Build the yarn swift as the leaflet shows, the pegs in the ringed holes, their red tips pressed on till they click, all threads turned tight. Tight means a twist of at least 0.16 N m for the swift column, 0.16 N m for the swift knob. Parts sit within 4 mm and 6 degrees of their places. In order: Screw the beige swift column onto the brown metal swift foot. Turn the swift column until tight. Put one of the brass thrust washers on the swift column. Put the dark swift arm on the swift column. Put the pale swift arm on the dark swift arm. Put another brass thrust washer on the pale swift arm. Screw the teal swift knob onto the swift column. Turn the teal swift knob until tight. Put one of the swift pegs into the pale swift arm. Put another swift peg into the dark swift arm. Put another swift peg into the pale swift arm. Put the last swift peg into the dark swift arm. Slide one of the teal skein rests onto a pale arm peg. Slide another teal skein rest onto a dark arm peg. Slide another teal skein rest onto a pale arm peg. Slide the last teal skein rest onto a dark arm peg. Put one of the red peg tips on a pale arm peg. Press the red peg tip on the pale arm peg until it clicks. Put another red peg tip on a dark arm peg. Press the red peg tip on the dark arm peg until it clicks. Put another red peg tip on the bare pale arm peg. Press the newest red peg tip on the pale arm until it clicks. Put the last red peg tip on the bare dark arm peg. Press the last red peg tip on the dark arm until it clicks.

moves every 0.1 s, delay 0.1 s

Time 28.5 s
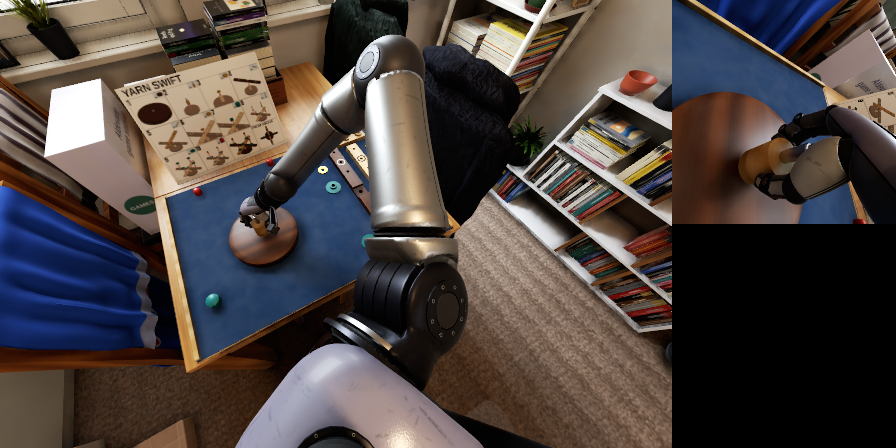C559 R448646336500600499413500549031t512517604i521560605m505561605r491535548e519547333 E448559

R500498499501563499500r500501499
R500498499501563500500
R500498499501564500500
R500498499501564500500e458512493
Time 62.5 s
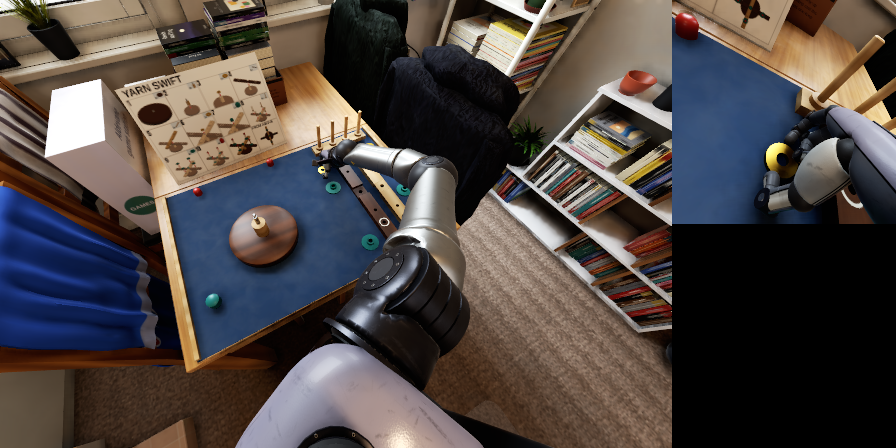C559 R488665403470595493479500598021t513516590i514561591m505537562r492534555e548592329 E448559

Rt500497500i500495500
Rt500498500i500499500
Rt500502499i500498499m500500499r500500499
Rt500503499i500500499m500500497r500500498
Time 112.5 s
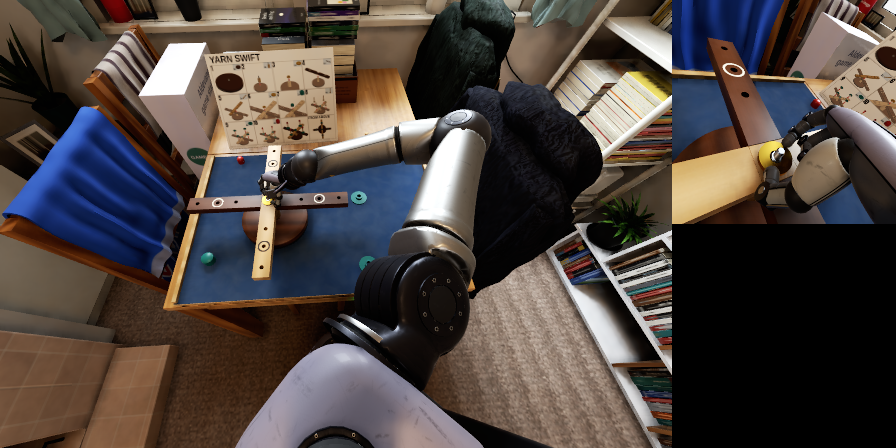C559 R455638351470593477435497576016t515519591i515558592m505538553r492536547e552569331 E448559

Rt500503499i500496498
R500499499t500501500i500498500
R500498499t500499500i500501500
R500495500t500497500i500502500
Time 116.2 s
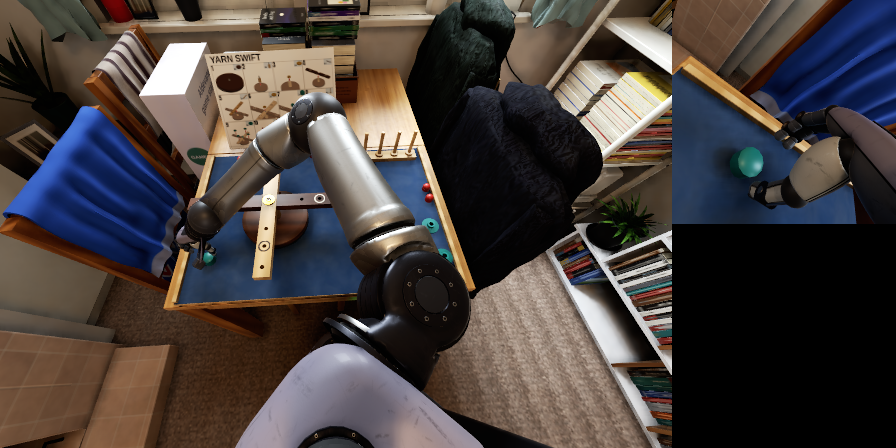C559 R412651317501600500402501520046t513509605i520567605m505568605r492534555e493564331 E448559

Rt500501500i500501500m500501500
Ri500501500
hold
hold
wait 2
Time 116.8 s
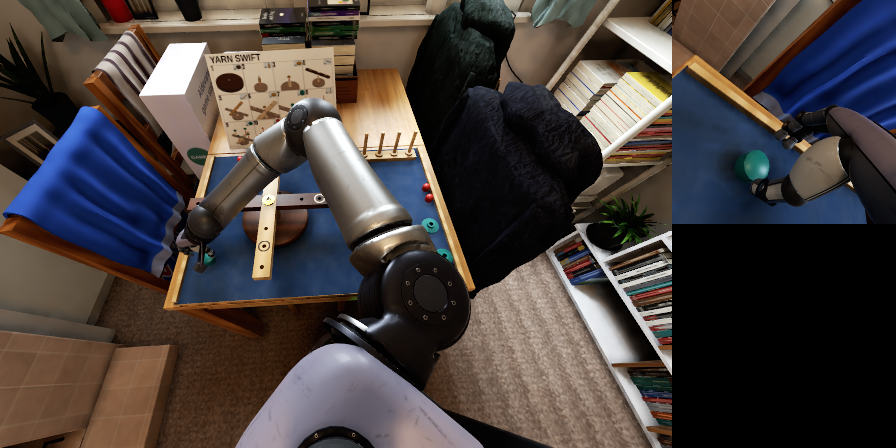C559 R412652317500600500402500520046t513510605i520569605m505568605r492533555e493564331 E448559

R501499500
hold
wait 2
R500510499
R500520498
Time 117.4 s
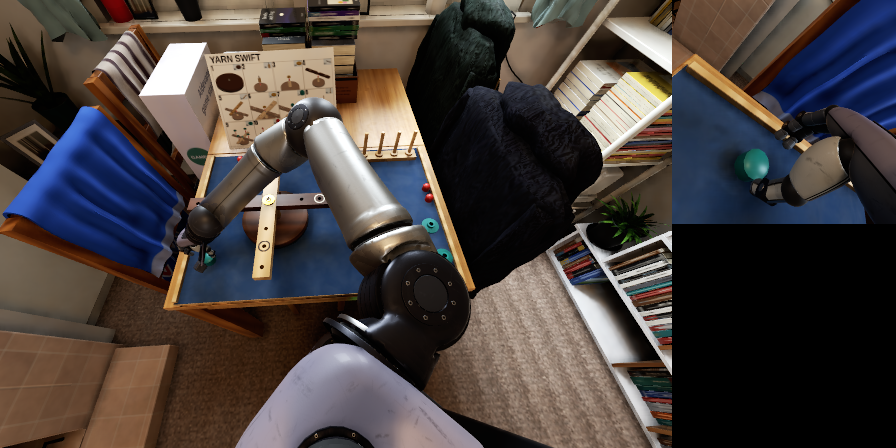C559 R412652317500600500402500520046t513510605i520569605m505569605r492533555e493565331 E448559

R500525498
R499521499
R500512499
R500505499
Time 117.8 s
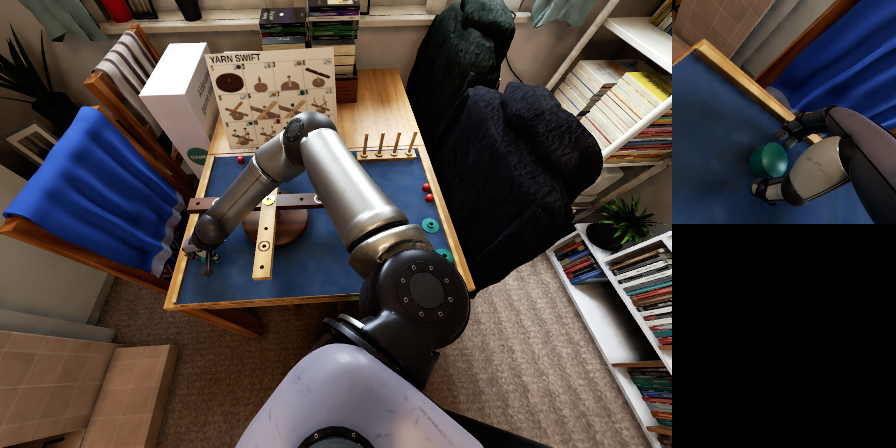C559 R412660317500600500402500520046t513510605i520569605m505569605r492533555e491570330 E448559

hold
hold
R500499499501500500500
hold
hold
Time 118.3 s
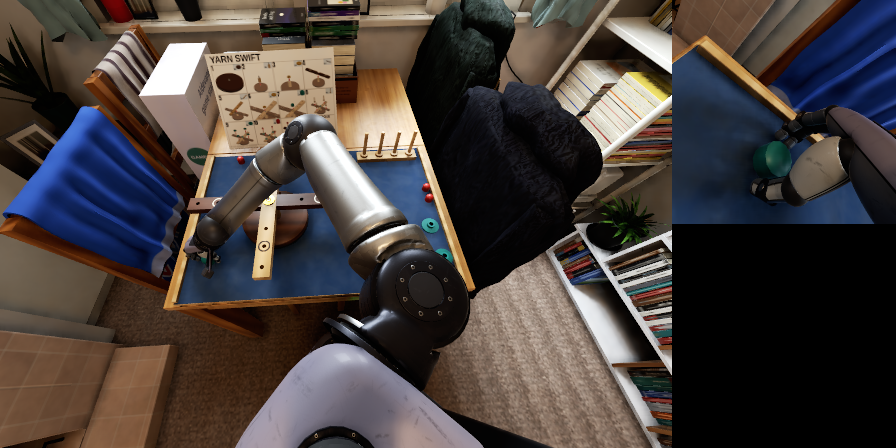C559 R412661317500600500402500520046t513510605i520569605m505569605r492533555e491571330 E448559

Rt500504500i500496500m500496500
Rt500505500i500495500m500495500
Ri500495500m500495500
Rt500504500i500495500m500495500
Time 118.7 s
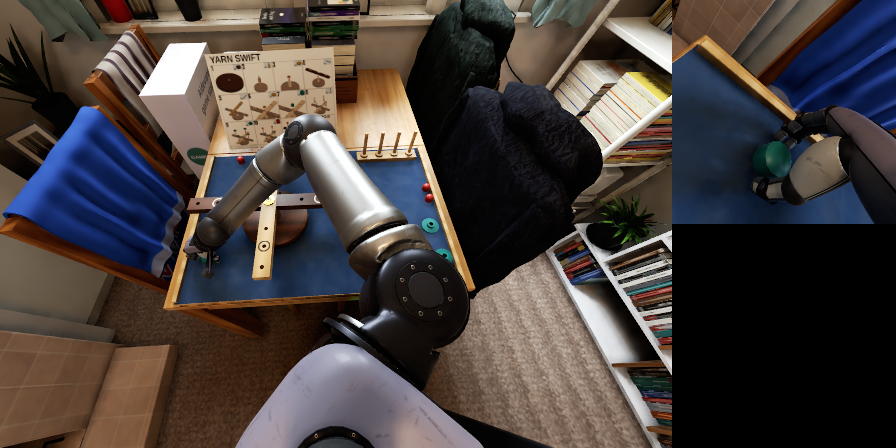C559 R412661317500600500402500520039t513513605i520565605m505565605r492533555e491571330 E448559

Rt500504500i500495500m500495500
Rt500504500i500495500m500495500
Rt500504500i500495500m500495500
Rt499500500i500495500m500495500
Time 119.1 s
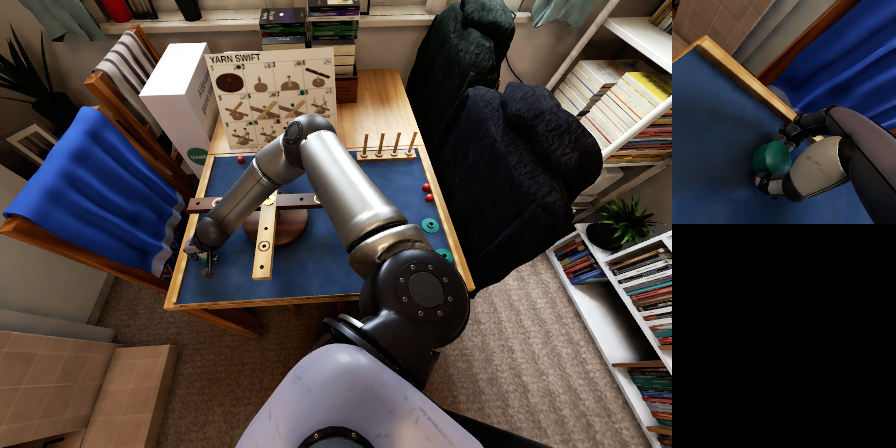C559 R412661317500600500402500520030t513517605i520560605m505560605r492533555e491571330 E448559

Rt500503500i500499500m500499500
Rt500509498i499498499m500498499r500501499
Rt501516497i499496499m500496498r500500497
Rt501516496i499494498m500494497
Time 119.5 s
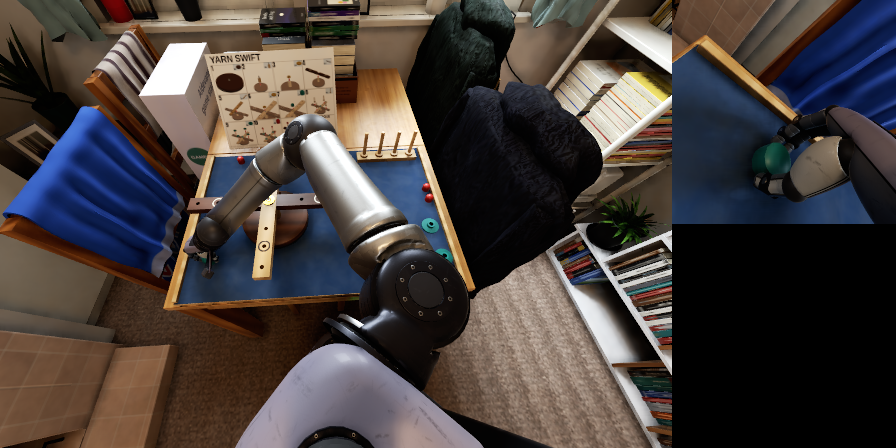C559 R412661317500600500402500520028t513518605i520558605m505559606r492534555e491571330 E448559

Ri499492498m500492497r500500498
Ri499491498m500491497r500500498
Rr500500498
Rr500500498
hold
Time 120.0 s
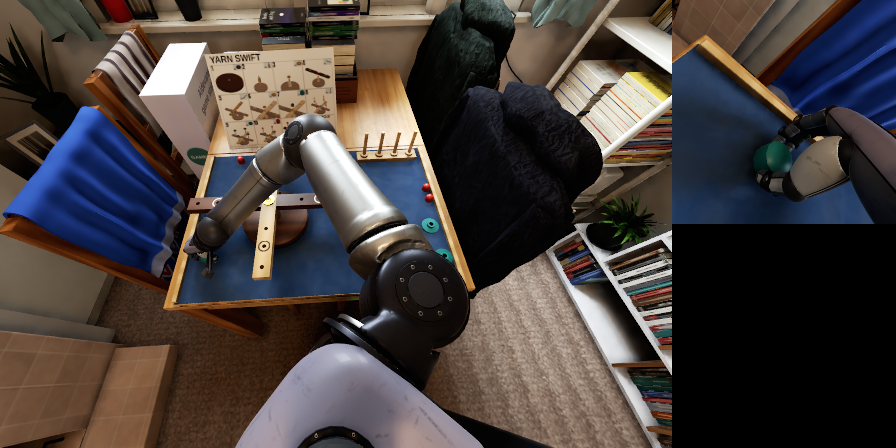C559 R412661317500600500402500520026t513519604i520557605m505558605r492534551e491571330 E448559

Ri499493499m500493498r500500498
R501498500
R507489505500501500500
R516478511500502500500i499493498r500501498e520484508
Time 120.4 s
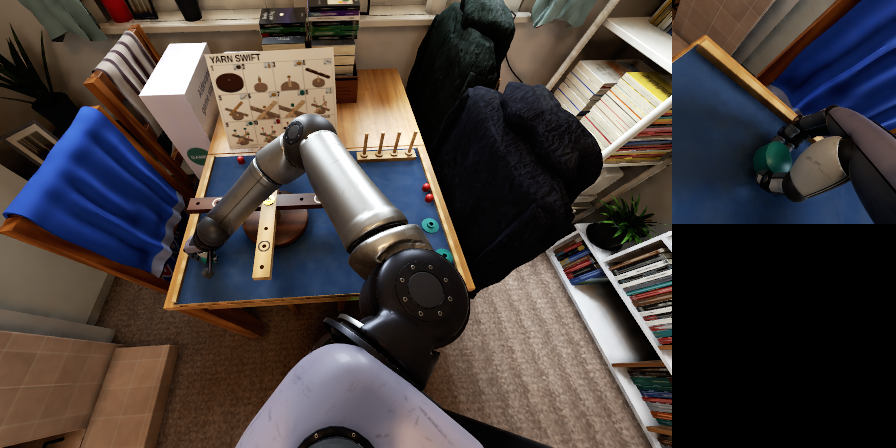C559 R412660318500600500402500520026t513519604i520558606m506558605r492534549e492570331 E448559

R528467521500503500500e535476512
R538460529500504500500e549471513
R545456534500505500500
R549454536500505500500r500501499
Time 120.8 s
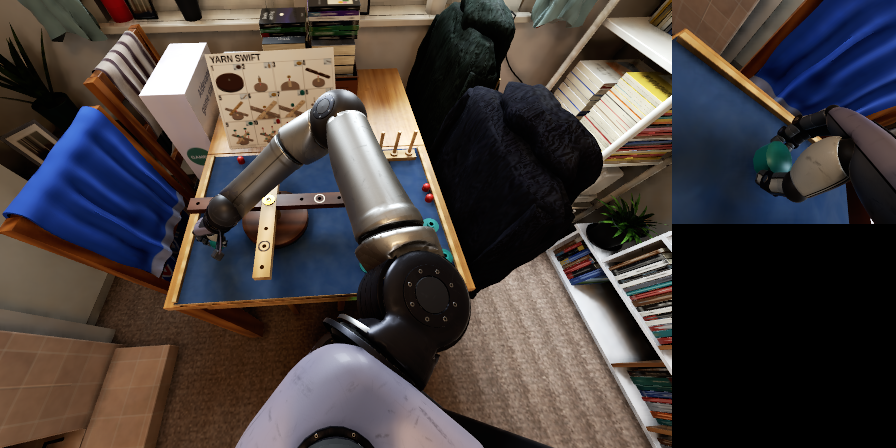C559 R427644329500600500403499525026t513519604i520558605m506558605r492535547e508560335 E448559

R550453537500506499500
R550454537500506499500e564478495
R550457537500506499500
R548464536499505500500
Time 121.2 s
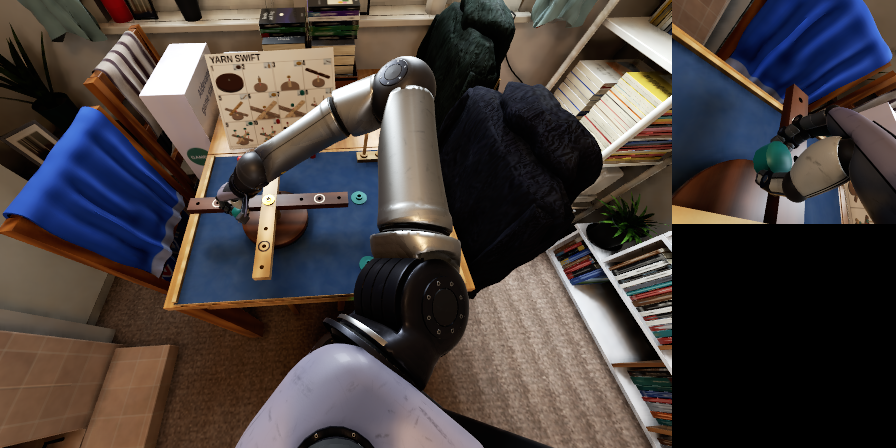C559 R443630342500600501405499532026t513519604i520558605m506558605r492536547e531552334 E448559

R540484529499504500500
R529504521
R516511511500502499500
R506507505
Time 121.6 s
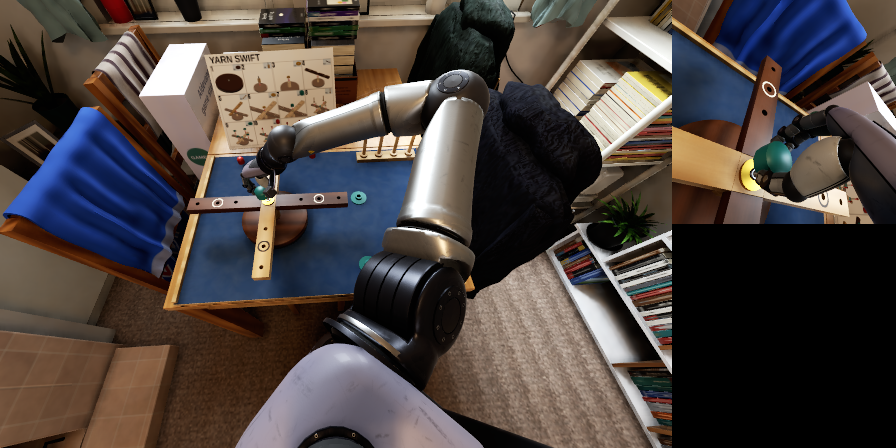C559 R454628350499600500406499535026t513519604i520558605m506558605r492536547e545556332 E448559

hold
hold
hold
R500501499
R500503499
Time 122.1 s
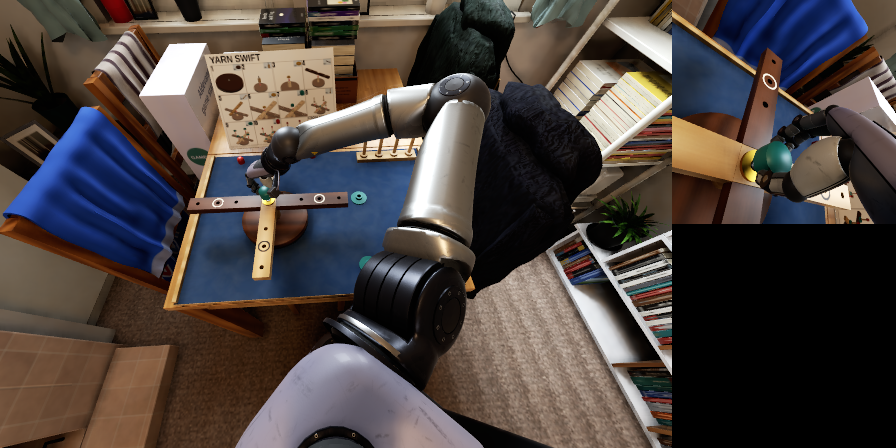C559 R455629351500600500407500536026t513519604i520558605m506558605r492536547e545556332 E448559

R500505499
R499506499
R499506499
R499506499
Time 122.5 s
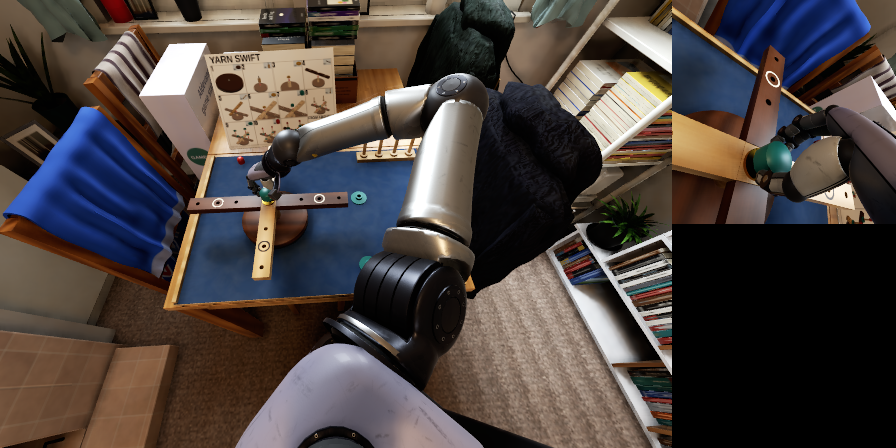C559 R455631351500600500407500536026t513519604i520558605m506558605r492536547e544556332 E448559

R500506499t501510498i500495498m499494498r500501500
hold
R500499499t501511498i500494499
Rt501512497i499494499
hold
